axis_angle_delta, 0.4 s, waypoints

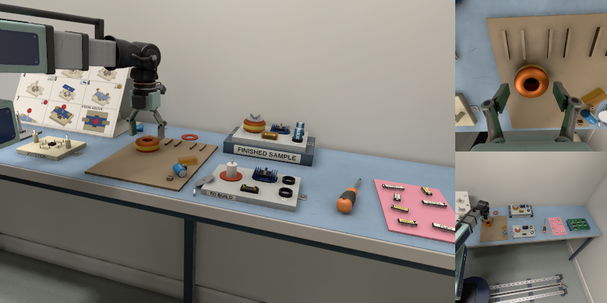R 274 529 53, 0 1 -100, 100 0 0, 79. Base. Camera 734 -294 388, -23 90 -38, 96 27 6

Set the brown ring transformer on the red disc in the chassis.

position: 0.1 0.0 -2.7
